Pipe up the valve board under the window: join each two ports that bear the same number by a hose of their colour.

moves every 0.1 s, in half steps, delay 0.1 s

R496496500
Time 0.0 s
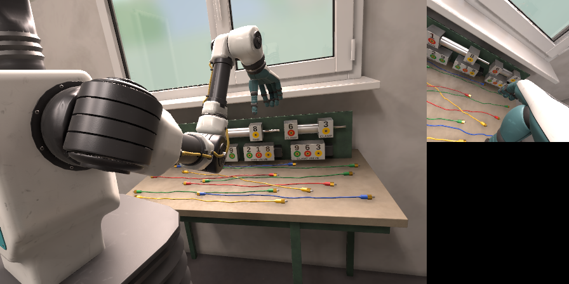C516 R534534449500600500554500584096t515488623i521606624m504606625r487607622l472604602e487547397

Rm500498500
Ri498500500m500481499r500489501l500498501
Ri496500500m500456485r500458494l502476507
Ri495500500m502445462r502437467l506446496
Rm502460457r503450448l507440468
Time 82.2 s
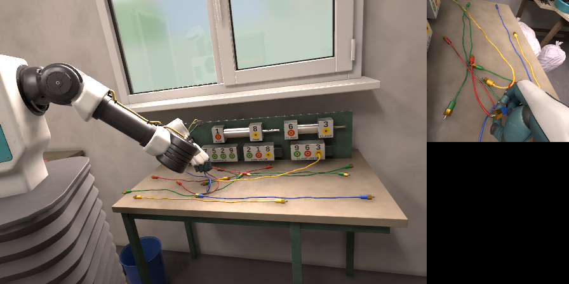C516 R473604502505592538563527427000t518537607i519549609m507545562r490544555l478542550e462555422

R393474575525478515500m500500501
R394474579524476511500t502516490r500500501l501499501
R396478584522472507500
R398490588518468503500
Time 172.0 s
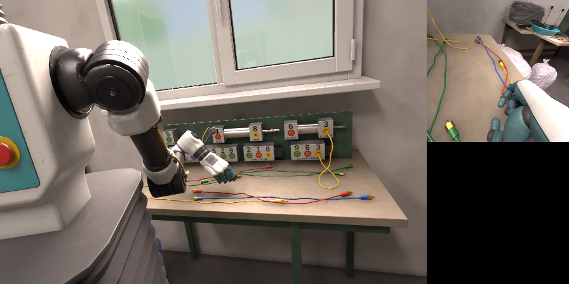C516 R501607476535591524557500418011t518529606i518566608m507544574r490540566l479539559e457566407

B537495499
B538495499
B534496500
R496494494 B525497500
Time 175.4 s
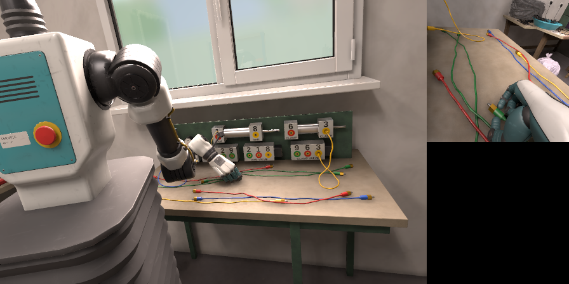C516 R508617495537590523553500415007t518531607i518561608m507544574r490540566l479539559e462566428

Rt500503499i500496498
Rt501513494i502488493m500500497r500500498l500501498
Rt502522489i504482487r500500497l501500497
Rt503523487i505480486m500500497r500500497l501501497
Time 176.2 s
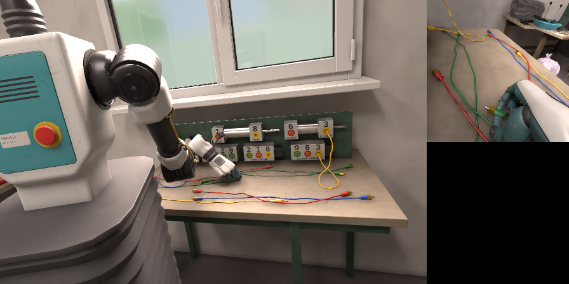C516 R508617495537590523553500415001t517535605i519556608m507544570r490540562l479540556e462566428

hold
Ri505478484m500500497r500501497l500501498
hold
Rm500500497l500501498
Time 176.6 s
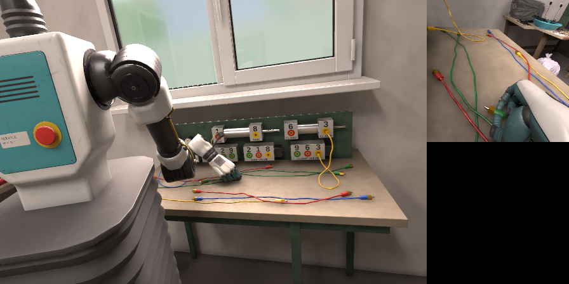C516 R508617495537590523553500415000t517535605i518556608m507544566r490540559l479540553e462566428

hold
Rm500501498r500501499
hold
hold
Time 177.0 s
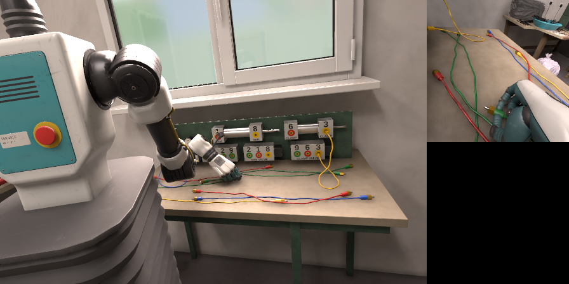C516 R508617495537590523553500415000t517535605i519556608m507544563r490541557l478541551e462566428

R500492496500498496500t504526482i506474479r499502499
R502484494498494492500t505527481i507473478
R504468490495488486500t505528480i507473477
R509450486491484478500
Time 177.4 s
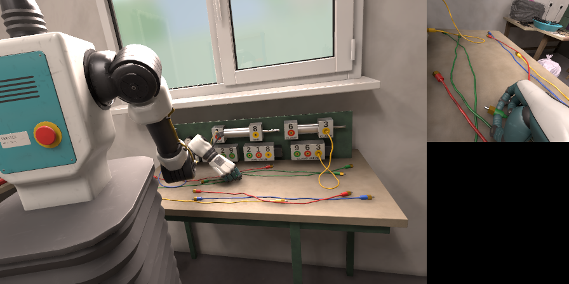C516 R508617495538590523554499416000t517535606i519556608m507545562r490543556l478541551e462567427

R511432472487480467500
R514414459482478459500
R517402443476480455500
R521398435474484453500
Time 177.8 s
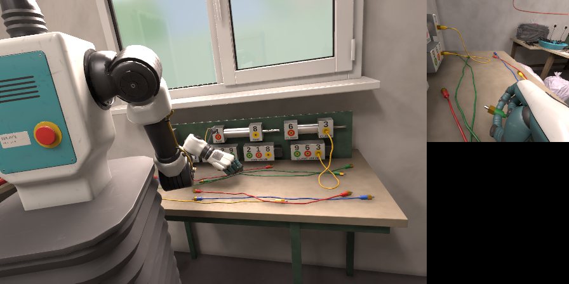C516 R511607491550584522562484423000t517536605i518557608m507545562r490543556l478542551e461570420

R525400431472488451500
R529402431472492453500
R537404434472496455500
R545404434472498457500
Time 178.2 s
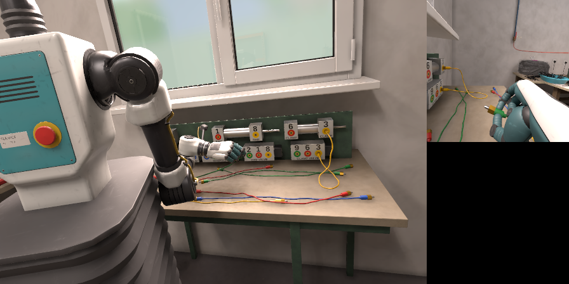C516 R517585477574566513558448437000t517536605i518557608m507545562r490543556l478542551e463575408

R563416439468500463500
R587432442463500472500
R602462456460502492500
R611496473461502512500
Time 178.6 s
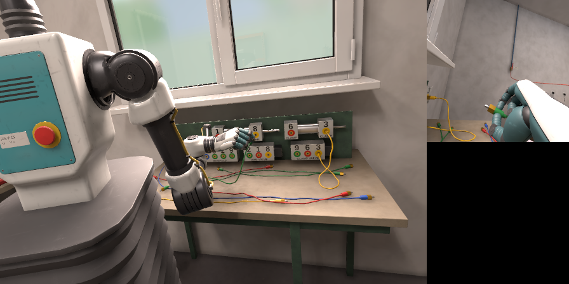C516 R529569465587548502543424451000t519536605i518557609m507545562r490543556l478542551e477575397

R612526495467502533500
R607550515474498549500
R597562534483494559500
R590572548491490566500
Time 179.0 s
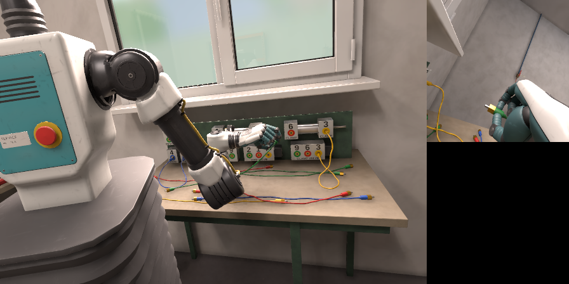C516 R550573462578562489556423469000t519536605i518557609m507545562r490543556l478542551e495569395

R578574557501488568500
R565574563511486569500
R553570566521488567500
R543566568529490565500
